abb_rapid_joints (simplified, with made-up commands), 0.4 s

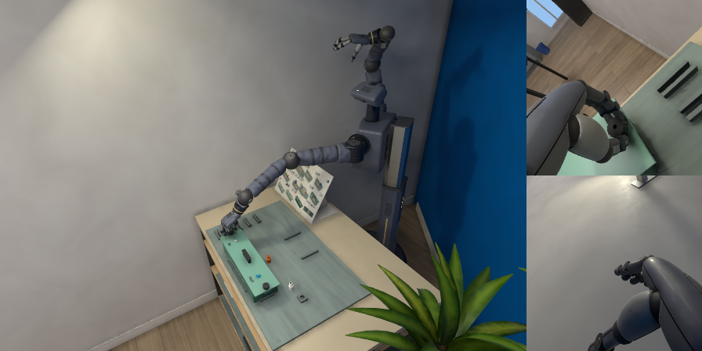R joints 163 12 -54 73 87 -104 35, 222 9 825, 68 7 -73, 59 54 60, 96, tips 15 -12 123, 21 106 124, 4 106 125, -13 107 122, -28 104 102. L joints 90 34 114 42 -90 -40 -35, 505 785 110, -4 3 -100, -64 -77 0, 22, tips 16 -29 124, 24 -65 126, 7 -65 126, -10 -40 59, -21 -39 53. Torso joints 692. Base. Camera -393 1673 1219, 50 -68 -53, -84 -54 -10
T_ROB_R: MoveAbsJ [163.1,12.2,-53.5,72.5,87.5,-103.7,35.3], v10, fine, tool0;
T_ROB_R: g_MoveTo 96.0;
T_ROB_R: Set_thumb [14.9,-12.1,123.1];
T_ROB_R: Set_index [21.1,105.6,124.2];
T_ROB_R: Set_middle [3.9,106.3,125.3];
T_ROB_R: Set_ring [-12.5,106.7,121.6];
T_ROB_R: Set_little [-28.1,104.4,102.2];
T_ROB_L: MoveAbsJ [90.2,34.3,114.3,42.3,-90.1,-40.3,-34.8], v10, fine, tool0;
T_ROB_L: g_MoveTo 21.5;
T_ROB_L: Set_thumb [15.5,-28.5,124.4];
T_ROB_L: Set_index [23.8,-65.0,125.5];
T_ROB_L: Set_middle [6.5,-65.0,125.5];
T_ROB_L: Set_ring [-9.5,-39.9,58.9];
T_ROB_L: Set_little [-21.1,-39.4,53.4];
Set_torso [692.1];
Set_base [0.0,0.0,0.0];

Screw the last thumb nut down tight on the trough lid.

T_ROB_R: MoveAbsJ [163.0,12.3,-53.5,72.7,87.5,-103.8,35.3], v10, fine, tool0;
T_ROB_R: Set_thumb [14.9,-12.0,123.1];
T_ROB_L: MoveAbsJ [92.0,41.8,121.9,36.4,-81.6,-50.4,-87.2], v80, fine, tool0;
T_ROB_L: g_MoveTo 6.6;
T_ROB_L: Set_thumb [16.3,-39.5,121.4];
T_ROB_L: Set_index [22.8,-59.0,124.5];
T_ROB_L: Set_middle [6.5,-59.2,123.7];
T_ROB_L: Set_ring [-9.5,-41.1,56.5];
T_ROB_L: Set_little [-21.1,-40.4,52.0];
